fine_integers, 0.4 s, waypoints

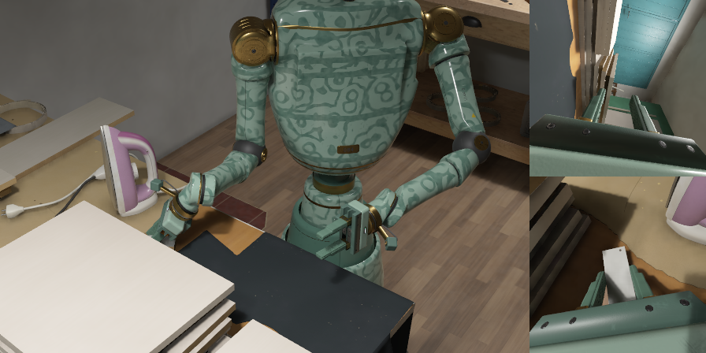R 296 -531 25, -12 -66 -74, -99 17 1, 42. L 528 -140 151, 54 -84 0, -2 -1 100, 44. Camera 1723 -404 1146, -83 10 -56, 12 99 -1
29649,-53068,2538,16237,-19103,6108,4183,52796,-14006,15137,15284,4338,4607,4394

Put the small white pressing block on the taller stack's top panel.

29624,-52975,7914,16204,-19068,6153,3188,52787,-13981,15144,15281,4337,4607,4395
